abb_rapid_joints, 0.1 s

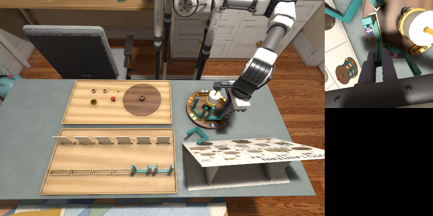R joints -94 96 94 115 84 83 53, 599 264 935, 1 -3 -100, -96 -29 0, 12. Torso joints 678. Base. Camera 995 74 1509, -50 -10 -86, -24 97 2
MoveAbsJ [-94.3,96.1,94.0,114.5,84.4,82.9,53.3], vmax, fine, tool0;
g_MoveTo 11.6;
Set_torso [677.7];
Set_base [0.0,0.0,0.0];

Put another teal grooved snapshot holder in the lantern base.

MoveAbsJ [-94.5,95.7,94.3,114.7,85.1,82.3,53.2], vmax, fine, tool0;
g_MoveTo 0.3;
Set_base [-0.1,0.0,0.0];
